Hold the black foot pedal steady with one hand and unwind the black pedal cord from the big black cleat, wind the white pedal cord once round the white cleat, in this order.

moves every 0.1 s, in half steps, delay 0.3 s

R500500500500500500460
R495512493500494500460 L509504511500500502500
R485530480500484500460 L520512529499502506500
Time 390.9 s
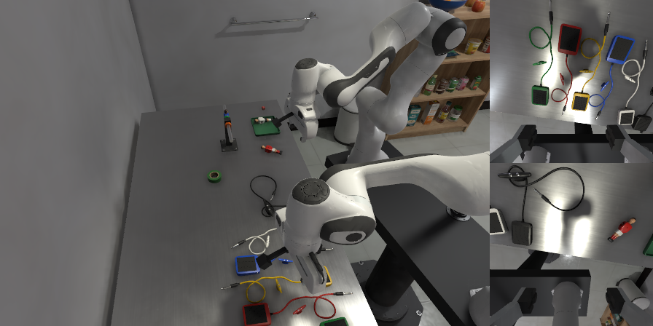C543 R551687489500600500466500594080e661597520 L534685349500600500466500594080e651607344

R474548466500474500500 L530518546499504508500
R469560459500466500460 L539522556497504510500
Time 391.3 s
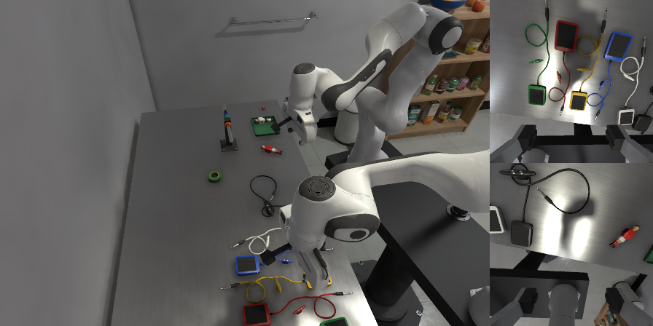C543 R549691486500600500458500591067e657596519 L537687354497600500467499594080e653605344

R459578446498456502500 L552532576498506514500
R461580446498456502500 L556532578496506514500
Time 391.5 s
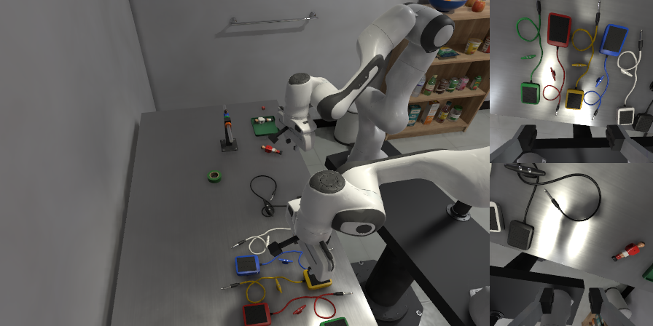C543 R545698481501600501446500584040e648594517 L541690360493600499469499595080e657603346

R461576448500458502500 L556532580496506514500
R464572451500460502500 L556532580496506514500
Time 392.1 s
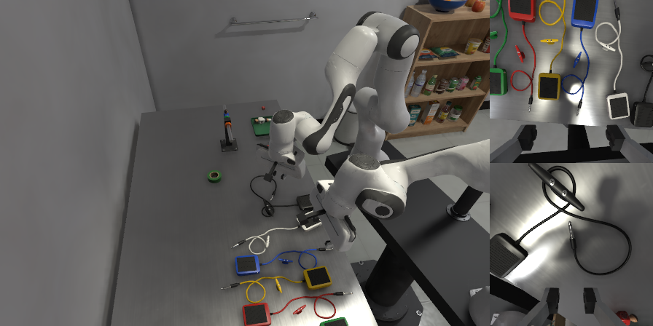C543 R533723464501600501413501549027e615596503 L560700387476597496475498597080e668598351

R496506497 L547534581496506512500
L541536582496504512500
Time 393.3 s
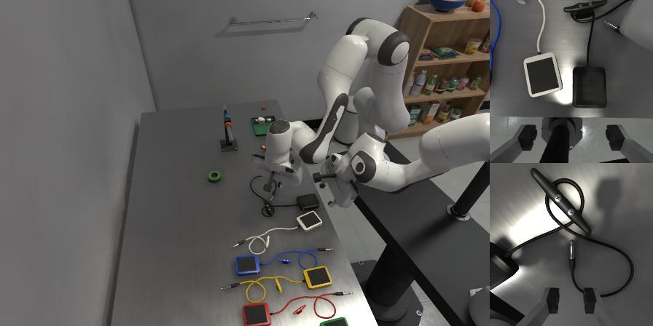C543 R530729460500600500408500540027e607600498 L575724443457590492483500598080e655610371

L497504510
hold
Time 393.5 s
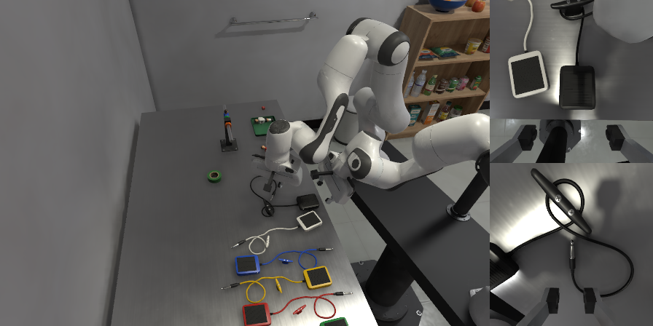C543 R530729460500600500408500540027e607600498 L574726448456589492483501598080e653613375

hold
hold
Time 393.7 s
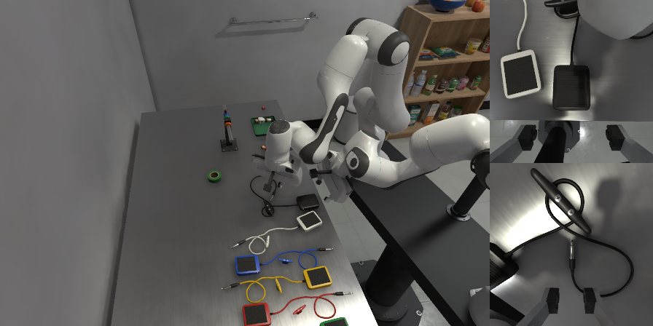C543 R530729460500600500408500540027e607600498 L574727449456589492483500598080e652615377

R500502500 L498500500500500502500
R498512500498498500500 L492510499
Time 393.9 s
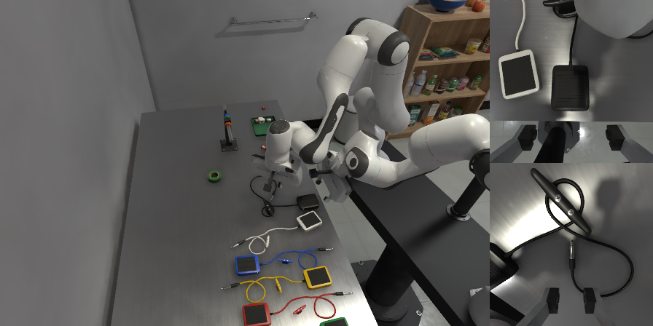C543 R530729460500600500408500540027e607600498 L574727450456589492483500599080e652615377

R498524500498494500500 L488522498
R498536500500494500500 L480534495
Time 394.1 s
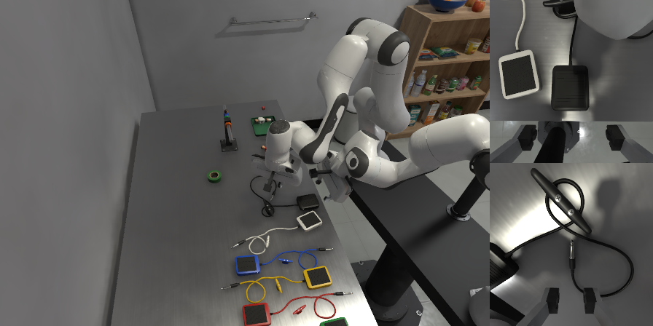C543 R530729460500600500408500540027e607600498 L574727450456589492483500599080e652615377

R498540498500494500500 L478538495
R496538497500494500500 L478538495
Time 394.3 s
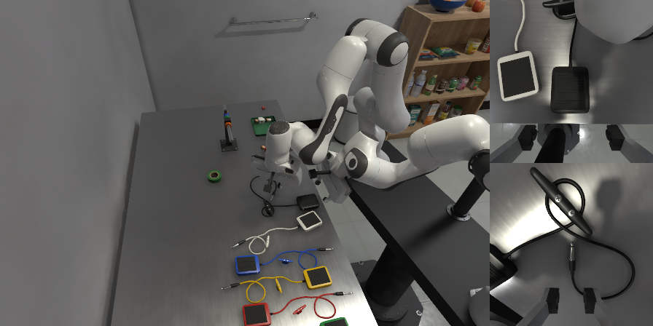C543 R529730460500600500408500538027e606600498 L573729449455589492483500599080e651616377

R496534499500496502500 L480534495502500502500
R498526500 L488526496
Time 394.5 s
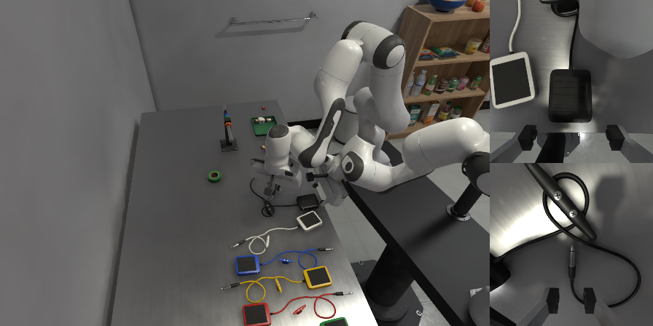C543 R529735460500600500407500536027e603601497 L571733449455589492483500599080e649618378

R500518500500498500500 L492516499
L496506499
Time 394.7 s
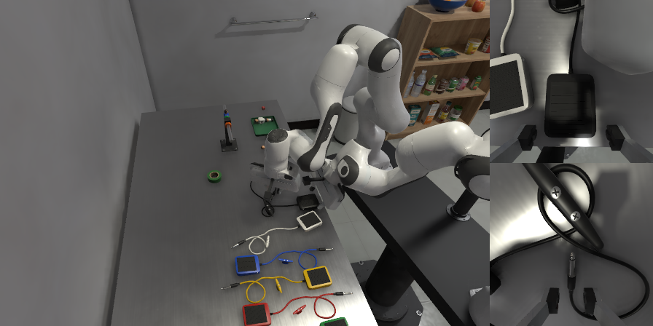C543 R529739460500600500406500534027e600603495 L568737448455589492483500598080e647621380

R500502500
hold
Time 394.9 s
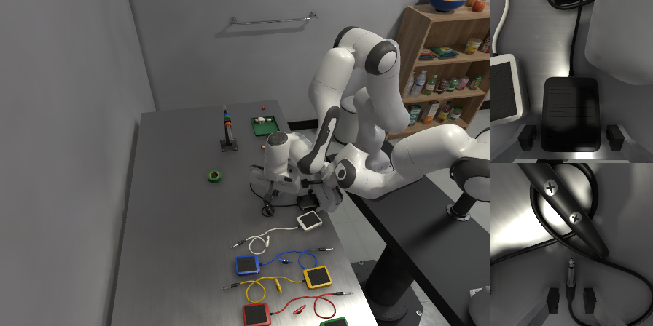C543 R529742460500600500406500534027e597605494 L567739448455589492483500598080e645623380

R500500500500500500472 L500500500500502500460
L500500500500500500460
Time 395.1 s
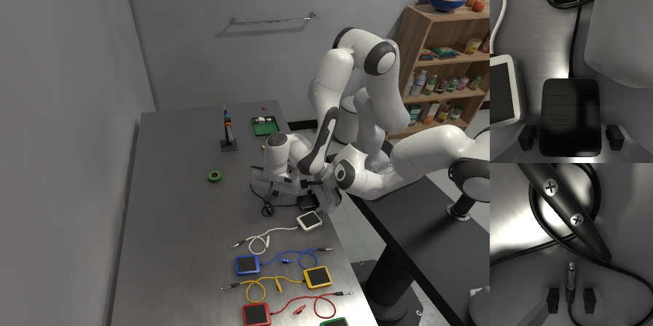C543 R529742460500600500406500533027e597605494 L567740448455589492483500598080e645624381

L500500500500500500460
L500500500500500500460
L500500500500500500490
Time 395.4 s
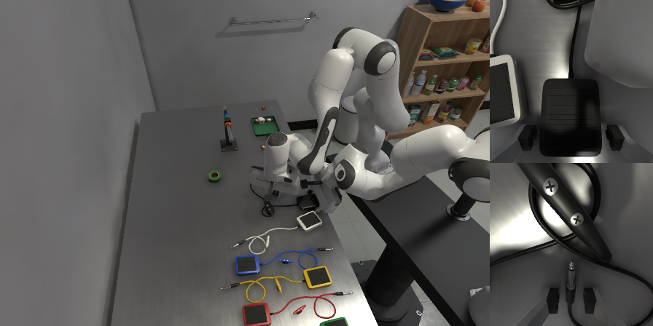C543 R529742460500600500406500533027e597605494 L567740448454589493483500599080e645624381

L500500500500500500490
L500500500500500500490
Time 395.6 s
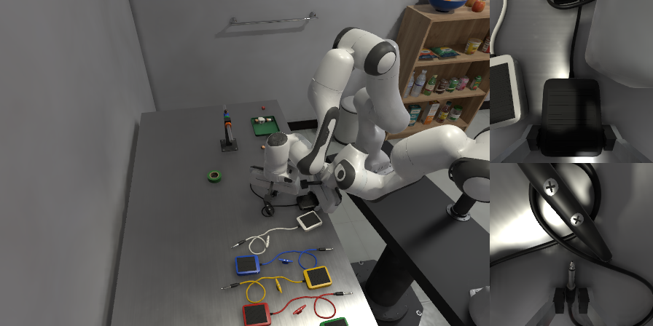C543 R529742460500600500406500533010e597605494 L567740448454589493483500599065e645624381

hold
hold
hold
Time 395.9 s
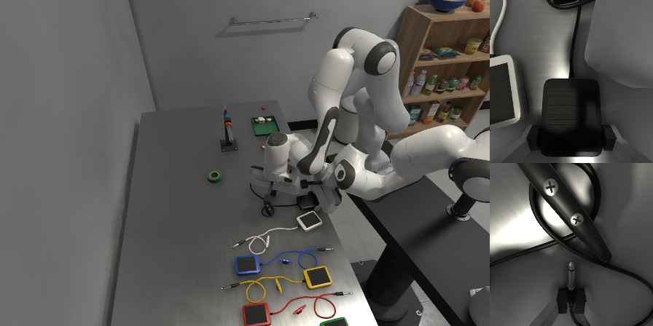C543 R529742460500600500406500533009e597605494 L567740448455589493483500599065e645624381

hold
R500486498
R501470494
R500456486498502500500
R502450474
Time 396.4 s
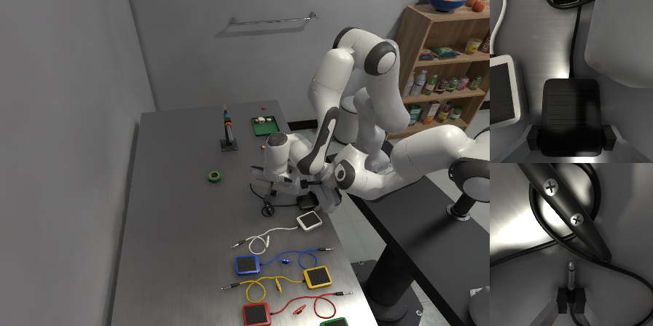C543 R529742460500600500406500533009e597605494 L567740448455589493483500599065e645624381

R502444456498500498500
R502442440496500497500
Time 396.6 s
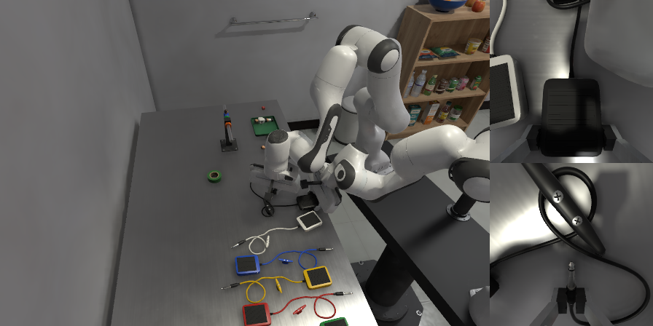C543 R529738459500600499406500533009e599604495 L567740448455589493483500599065e645624381

R502440428496500497500
R503438420494500497500
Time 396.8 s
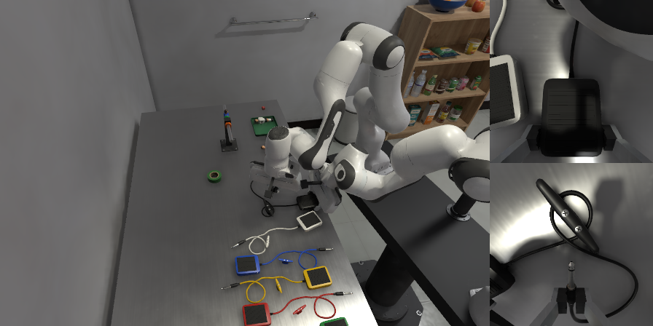C543 R529732455500600499406501534009e603602496 L567740448455589493483500599065e645624381

R504440414494500497500
R504442414494500497500
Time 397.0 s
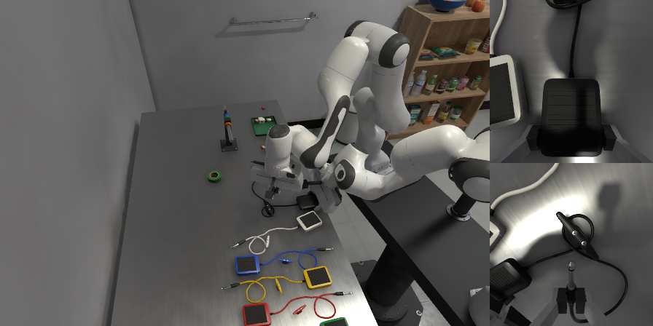C543 R529725448501600497406502534009e606601496 L567740448455589492483500599065e645624381

R506446412492500497500
R510448413492500497500
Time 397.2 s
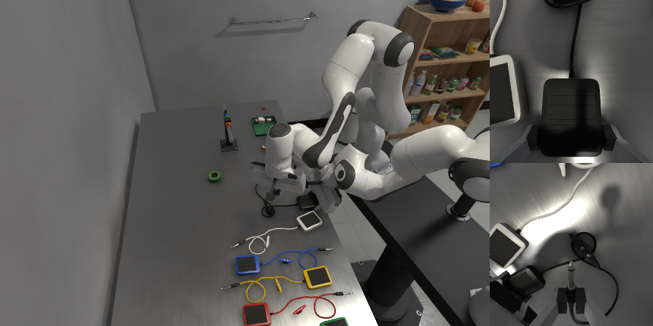C543 R530718438502600495406504534009e608600496 L567740448455589493483500599065e645624381

R514454409490502497500
R517460405488504496500
